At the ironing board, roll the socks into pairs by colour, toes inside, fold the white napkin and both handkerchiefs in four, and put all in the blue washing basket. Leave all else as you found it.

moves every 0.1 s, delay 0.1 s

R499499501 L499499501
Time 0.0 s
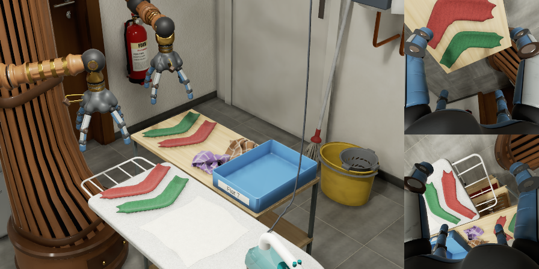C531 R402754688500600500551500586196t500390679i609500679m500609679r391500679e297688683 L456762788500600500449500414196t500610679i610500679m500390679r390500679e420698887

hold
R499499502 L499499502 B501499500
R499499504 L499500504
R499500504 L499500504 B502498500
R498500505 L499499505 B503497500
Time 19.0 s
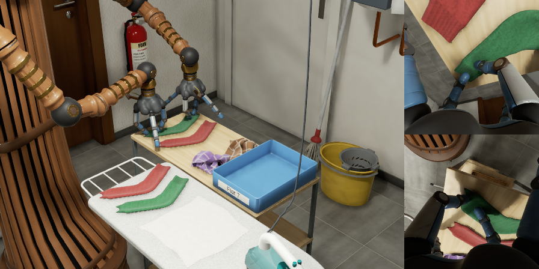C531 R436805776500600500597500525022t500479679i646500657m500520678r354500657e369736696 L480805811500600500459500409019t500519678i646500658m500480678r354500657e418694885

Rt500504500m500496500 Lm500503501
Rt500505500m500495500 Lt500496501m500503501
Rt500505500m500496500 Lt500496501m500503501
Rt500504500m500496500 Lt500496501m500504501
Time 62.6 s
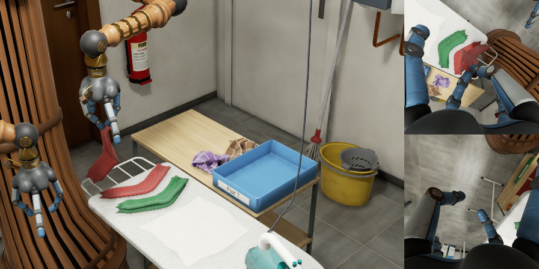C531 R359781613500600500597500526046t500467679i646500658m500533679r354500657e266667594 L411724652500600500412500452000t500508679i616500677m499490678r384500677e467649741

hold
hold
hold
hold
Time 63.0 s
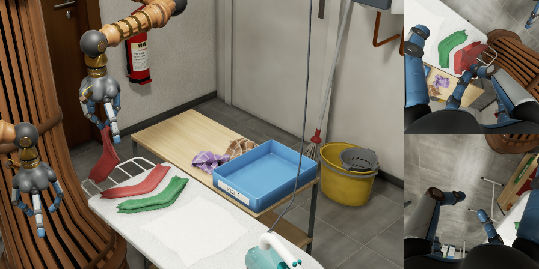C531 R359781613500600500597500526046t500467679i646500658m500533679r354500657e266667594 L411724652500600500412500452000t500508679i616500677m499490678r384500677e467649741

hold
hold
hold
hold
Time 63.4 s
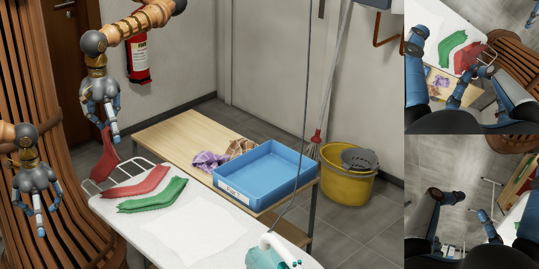C531 R359781613500600500597500526046t500467679i646500658m500533679r354500657e266667594 L411724652500600500412500452000t500508679i616500677m499490678r384500677e467649741

hold
hold
hold
hold
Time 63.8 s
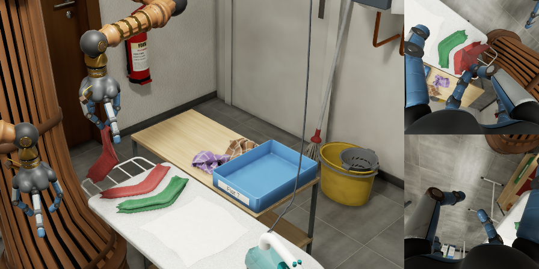C531 R359781613500600500597500526046t500467679i646500658m500533679r354500657e266667594 L411724652500600500412500452000t500508679i616500677m499490678r384500677e467649741

hold
hold
hold
hold
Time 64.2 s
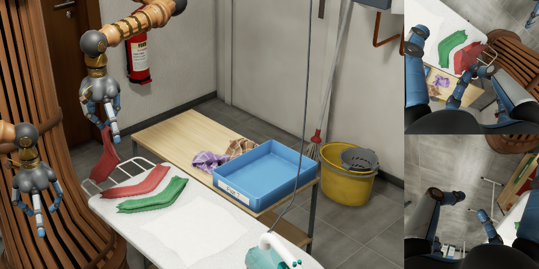C531 R359781613500600500597500526046t500467679i646500658m500533679r354500657e266667594 L411724652500600500412500452000t500508679i616500677m499490678r384500677e467649741

hold
hold
hold
hold
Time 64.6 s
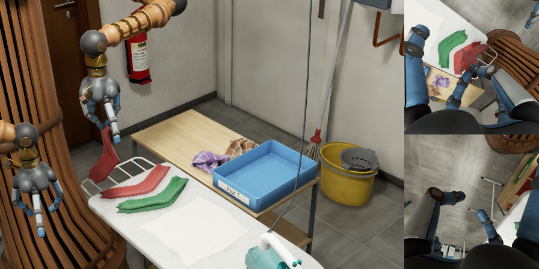C531 R359781613500600500597500526046t500467679i646500658m500533679r354500657e266667594 L411724652500600500412500452000t500508679i616500677m499490678r384500677e467649741

hold
hold
hold
hold
hold
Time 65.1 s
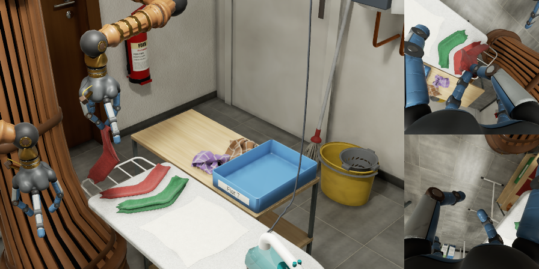C531 R359781613500600500597500526046t500467679i646500658m500533679r354500657e266667594 L411724652500600500412500452000t500508679i616500677m499490678r384500677e467649741

hold
hold
hold
L499499501500501500500
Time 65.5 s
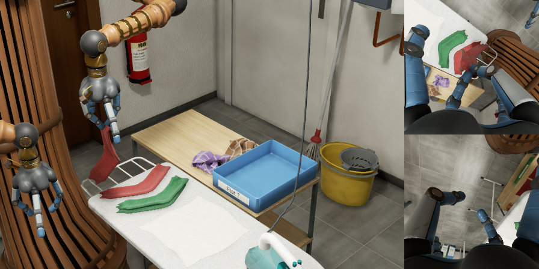C531 R359781613500600500597500526046t500467679i646500658m500533679r354500657e266667594 L411724652500600500412500452000t500508679i616500677m499490678r384500677e467649741

L498500500500502500500
L497501498500504500500
L495502497500505500500
L495504497500506500500
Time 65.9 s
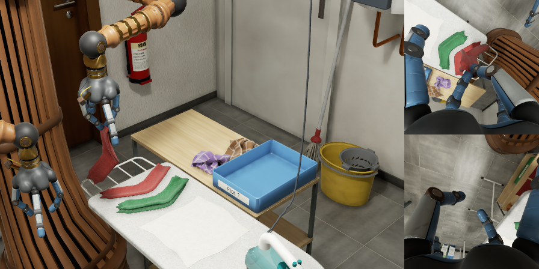C531 R359781613500600500597500526046t500467679i646500658m500533679r354500657e266667594 L410725651500600500410500457000t500508679i616500677m499490678r384500677e466649739

L495506497500507499500
L496507498500507500500
L497508499499507500500
L498509500499507500500
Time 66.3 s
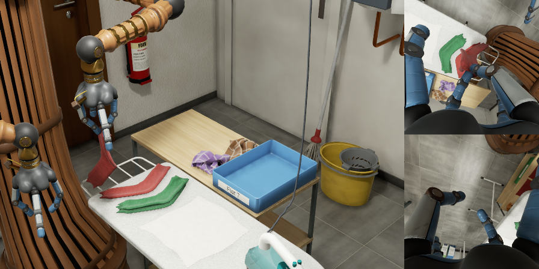C531 R359781613500600500597500526046t500467679i646500658m500533679r354500657e266667594 L408728649500600500406500467000t500508679i616500677m498490678r384500677e465651737

L498509500500507500500
L499510500500506500500e497503496
L499511501499506500500
L499511501499507500500
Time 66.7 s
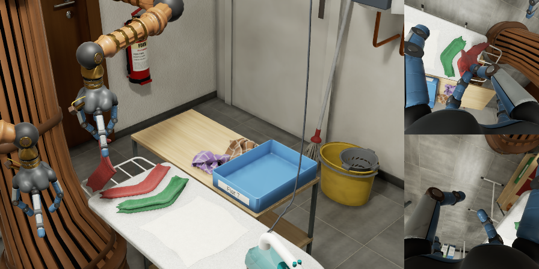C531 R359781613500600500597500526046t500467679i646500658m500533679r354500657e266667594 L408733648500600500403500476000t500508679i616500677m498490678r384500677e464653736

L499511502500507500500
L501512502500503500500
L502514504500499500500
L503516506500497500500
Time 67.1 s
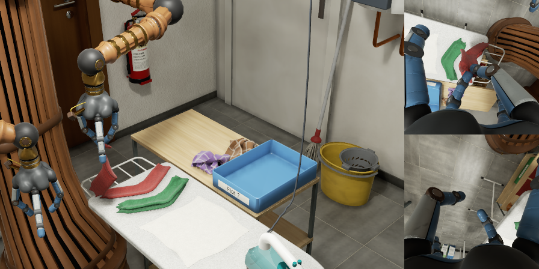C531 R359781613500600500597500526046t500467679i646500658m500533679r354500657e266667594 L408739649500600500402500481000t500508679i616500677m498490678r384500677e464657737

L505517507499496500500e500508502
L506517507499495500500
L506515507500494500500
L506514508500494500500
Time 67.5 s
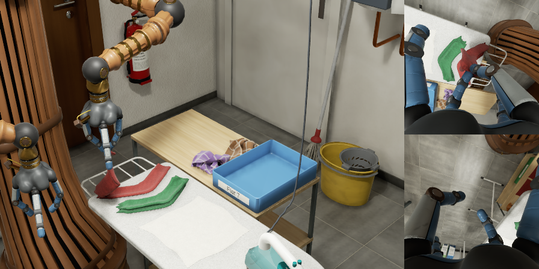C531 R359781613500600500597500526046t500467679i646500658m500533679r354500657e266667594 L411747651500600500403500474000t500508679i616500677m498490678r384500677e465661739

L506514509500494500500
L507514510500494500500
L507513510499494499500e502506506
L507513510499494499500e503505508
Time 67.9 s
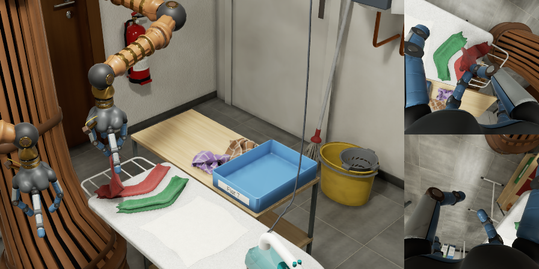C531 R359781613500600500597500526046t500467679i646500658m500533679r354500657e266667594 L414753655500600500406500465000t500508679i616500677m498490678r384500677e466664743

L508512511500494500500
L509512512500493500500
L509512513500493500500
L509512514500494500500
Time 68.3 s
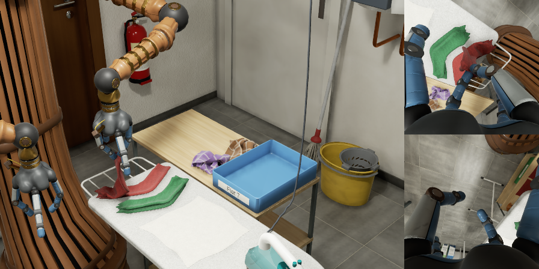C531 R359781613500600500597500526046t500467679i646500658m500533679r354500657e266667594 L418759659500600500410500456000t500508679i616500677m499490678r384500677e468668749

L509511514500494500500
L508509513500494500500e504504511
L507507511500495500500
L505504508500497500500
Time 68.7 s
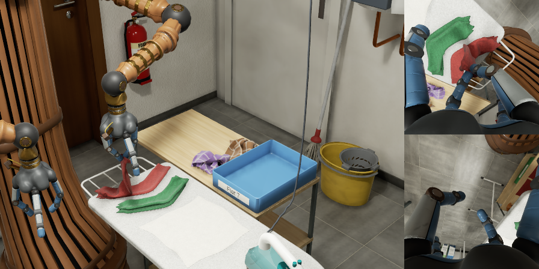C531 R359781614500600500597500526046t500467679i646500658m500533679r354500657e266667594 L422764664500600500415500448000t500508679i616500677m499490678r384500677e470670754

L503503506500498500500
hold
L500500502
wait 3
L501500503500499499500
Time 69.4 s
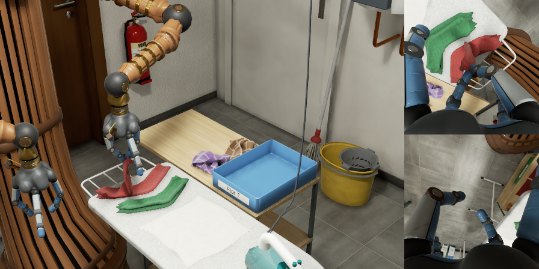C531 R359781613500600500597500526046t500467679i646500658m500533679r354500657e266667594 L423765665500600500416500446000t500508679i616500677m499490678r384500677e470671756

L503502505501498499500
L506506508501496499500
L509509511502494498500
L511510513503493496500e500501501
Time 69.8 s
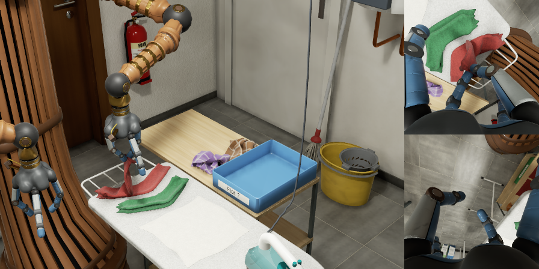C531 R359781613500600500597500526046t500467679i646500658m500533679r354500657e266667594 L425767667501600502418502442000t500508679i616500677m499490678r384500677e470673757

L513511514503492496500e500501501
L513513515503491496500e500504503
L512513516503491496500e500505504
L512512516503492496500e499505502
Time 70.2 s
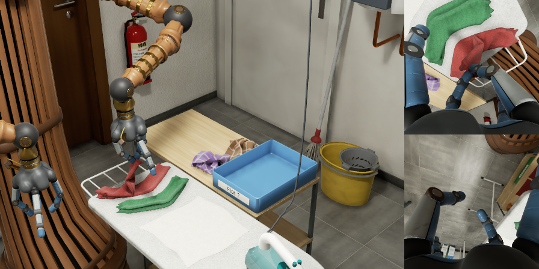C531 R359781613500600500597500526046t500467679i646500658m500533679r354500657e266667594 L431773673507600507427510433000t500508679i616500677m499490678r384500677e471674759

L513513516503492496500e499505502
L512513515504492496500e498506500
L512513515504492497500e498506500
L511513515504493497500e498506500
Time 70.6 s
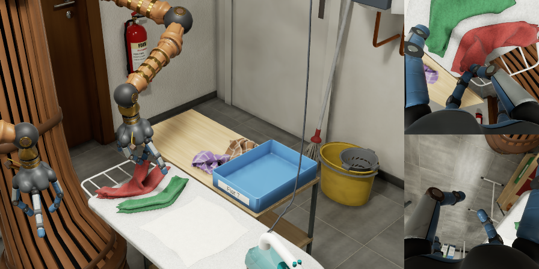C531 R359781614500600500597500526046t500467679i646500658m500533679r354500657e266667594 L437779680511598514436517425000t500508679i616500677m499490678r384500677e471676761

L512513516505494496500e495516503
L512513516506494496500e492526506
L511513516506494496500e490529507
L511514516505495496500e490527507
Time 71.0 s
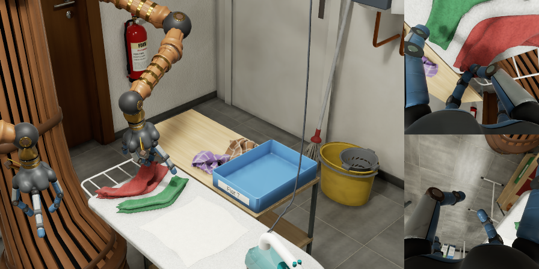C531 R359781613500600500597500526046t500467679i646500658m500533679r354500657e266667594 L443785686514596523445526420000t500508679i616500677m499490679r384500677e468685764

L510514516505495496500e489525506
L511514516506494496500e489524505
L510513516506494496500e489522504
L509512514505495496500e490519503
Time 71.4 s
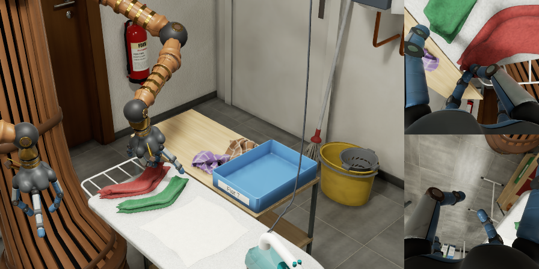C531 R359781614500600500597500526046t500467679i646500658m500533679r354500657e266667594 L448791693516593532454536419000t500508679i616500677m499490679r384500677e464696767

L508510513504496496500e491514502
L505507510503497498500e494509501
L503504506e496506499
L501502503500500499500
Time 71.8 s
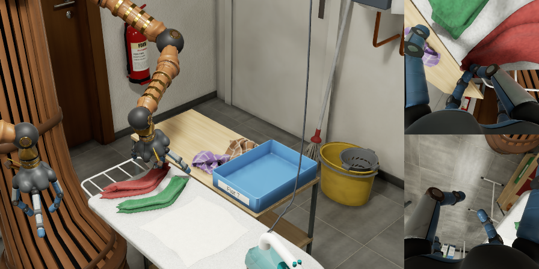C531 R359781613500600500597500526046t500467679i646500658m500533679r354500657e266667594 L452795698517591538460542418000t500508679i616500677m499490679r384500677e461701769

hold
L500499501500500499500
hold
hold
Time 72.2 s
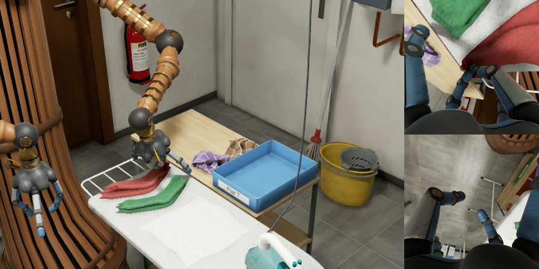C531 R359781613500600500597500526046t500467679i646500658m500533679r354500657e266667594 L452795698518591538461543418000t500508679i616500677m499490679r384500677e461701769

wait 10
L499499499499501501500
L499500497498501501500
L499500497498502501500
L499500498498502501500
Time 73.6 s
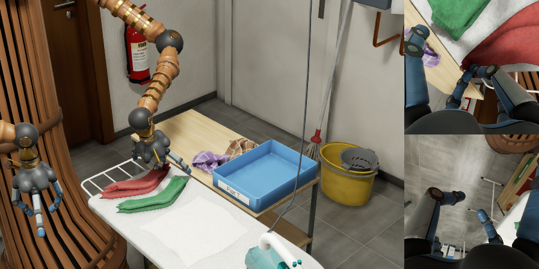C531 R359781613500600500597500526046t500467679i646500658m500533679r354500657e266667594 L452796697518591537459541418000t500508679i616500677m499490679r384500677e461701769

L499500497498502501500
L498500497498502501500
hold
L499499501499501500500
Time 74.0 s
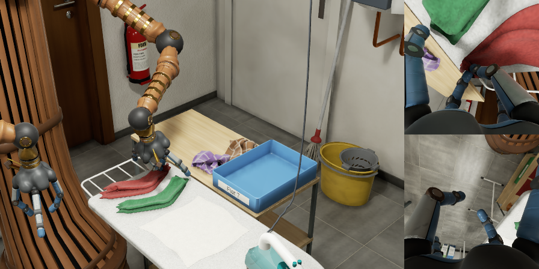C531 R359781613500600500597500526046t500467679i646500658m500533679r354500657e266667594 L451796695518592534456538419000t500508679i616500677m499490679r384500677e461701769

hold
hold
hold
hold
L500500502t500478485i502500499m501532477r498500500
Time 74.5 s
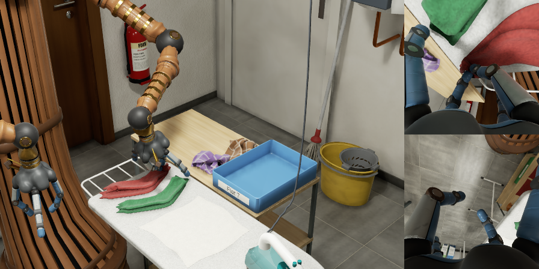C531 R359781613500600500597500526046t500467679i646500658m500533679r354500657e266667594 L451796695518593533455538419000t500508679i616500677m499490679r384500677e461701770

L501499503t500493492i513500494m501515488r488500494
L502499505t500511499i523500487m501493498r483500491
L502498505t500517501i522500486m501484500r480500487
L502498505t500520502i519500486m501481502r482500488
